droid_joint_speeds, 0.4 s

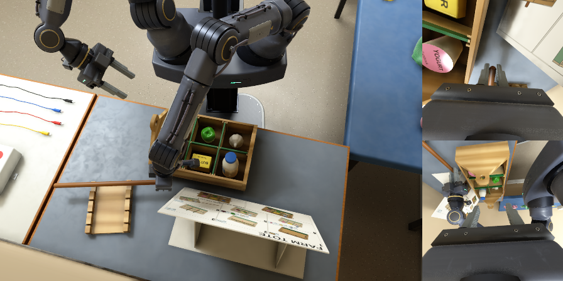R joints 14 0 -20 119 26 71 55, 317 -256 1107, 13 69 -71, -98 18 0, 60. L joints -44 81 -24 61 21 47 118, 519 -167 861, 2 -17 -98, 100 8 1, 15. Torso joints 590. Base. Camera 860 35 1892, -43 -5 -90, -5 100 -3

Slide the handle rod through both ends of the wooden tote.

[0.00, 0.00, 0.00, 0.00, 0.00, 0.00, 0.00, 0.46, -0.01, -0.58, -0.06, 0.51, -0.10, 0.04, -0.25, 1.00, 0.000, 0.000, 0.000, 0.000]
